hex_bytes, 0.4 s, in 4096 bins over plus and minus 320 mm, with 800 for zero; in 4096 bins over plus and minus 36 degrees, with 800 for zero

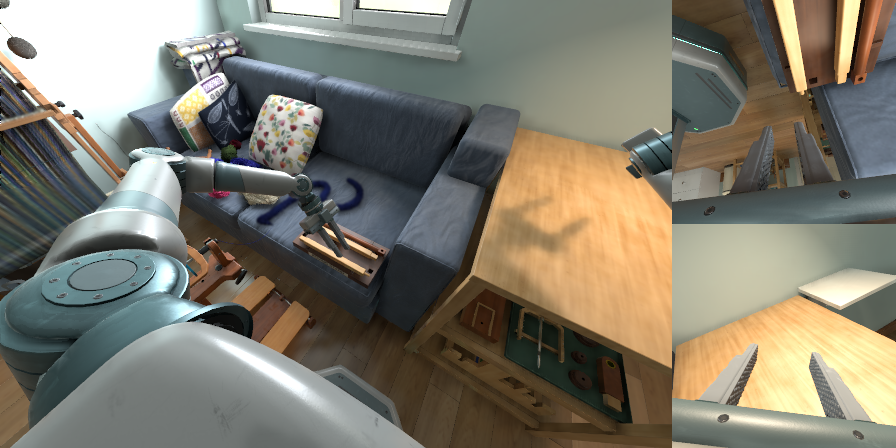R 781 316 472, 78 39 48, 38 31 -87, 70. L 21 637 437, 53 75 -40, 65 -4 76, 29. Base. Head 32 49. Camera 1301, 0 75 66, 100 0 0

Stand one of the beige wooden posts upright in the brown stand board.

8008008008008008007318198127E77F0804796C5F800800800800800
